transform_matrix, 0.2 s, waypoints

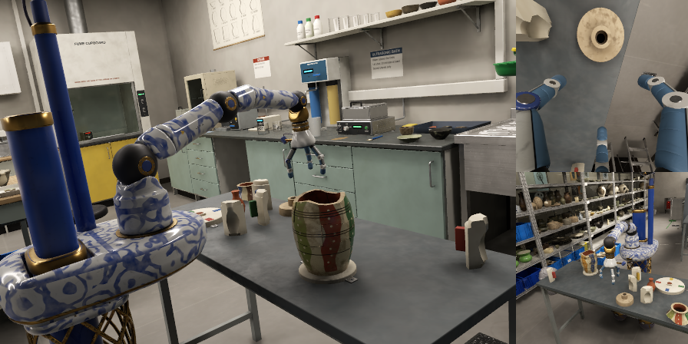R 709 103 171, 5 -2 -100, 94 -33 6, 116, tips 0 -66 147, 57 33 147, -57 33 147. Base. Camera -277 -1092 499, 53 82 -20, 82 -56 -13
matrix: 0.333 0.941 0.055 0.709 0.943 -0.332 -0.019 0.103 0.000 0.058 -0.998 0.171; gripper: 0.116; thumb: 0.000 -0.066 0.147; index: 0.057 0.033 0.147; middle: -0.057 0.033 0.147
base: 0.000 0.000 0.000

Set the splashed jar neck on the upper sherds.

matrix: 0.333 0.941 0.054 0.710 0.943 -0.332 -0.020 0.103 0.000 0.058 -0.998 0.171; index: 0.058 0.033 0.147
base: 0.000 0.048 0.000
